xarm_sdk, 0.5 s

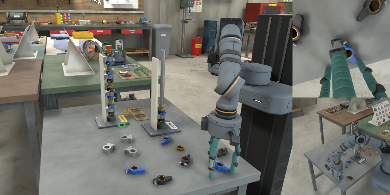R 460 211 18, -1 -1 -100, -95 -30 1, 77. Base. Camera 1031 709 529, -47 -82 -34, -87 49 1
arm.set_servo_cartesian([460.1, 210.8, 18.1, 179.5, -0.6, -72.5])
arm.set_gripper_position(513)
base.move(0.0, 0.0, 0.0)

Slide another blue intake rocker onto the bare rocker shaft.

arm.set_servo_cartesian([435.1, 176.5, 132.1, 179.7, -0.4, -57.1])
arm.set_gripper_position(476)
base.move(-0.1, -0.2, 0.0)
